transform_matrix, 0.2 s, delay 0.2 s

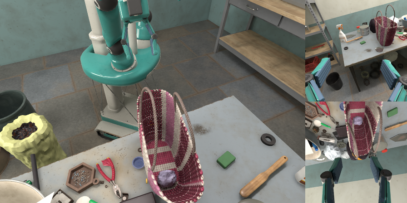R 384 -597 477, 31 -38 -87, 84 54 7, 58. L 371 81 420, 52 -83 -21, -85 -48 -23, 96. Camera 576 -1022 766, -25 65 -72, 94 35 -1
right matrix: -0.444 0.842 0.308 0.384 0.755 0.536 -0.377 -0.597 -0.482 0.065 -0.874 0.477; gripper: 0.058
left matrix: -0.094 -0.847 0.523 0.371 -0.298 -0.477 -0.827 0.081 0.950 -0.233 -0.208 0.420; gripper: 0.096

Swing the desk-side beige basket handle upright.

right matrix: -0.450 0.842 0.298 0.381 0.759 0.536 -0.369 -0.593 -0.471 0.060 -0.880 0.477; gripper: 0.061
left matrix: -0.094 -0.847 0.523 0.371 -0.298 -0.477 -0.827 0.081 0.950 -0.233 -0.207 0.420
